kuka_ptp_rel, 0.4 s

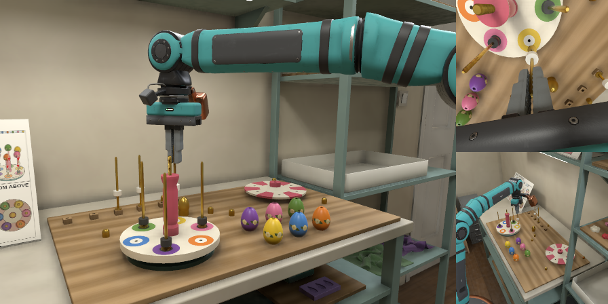R joints -52 8 81 0 90 79, 482 537 190, 1 0 -100, 45 89 1, 5. Base. Camera -261 583 318, 96 -22 -16, -22 -98 1

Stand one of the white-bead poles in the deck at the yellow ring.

PTP_REL {A1 -0.29, A2 -0.23, A3 0.82, A4 0.00, A5 -0.60, A6 0.28}
GRIP(0.0)
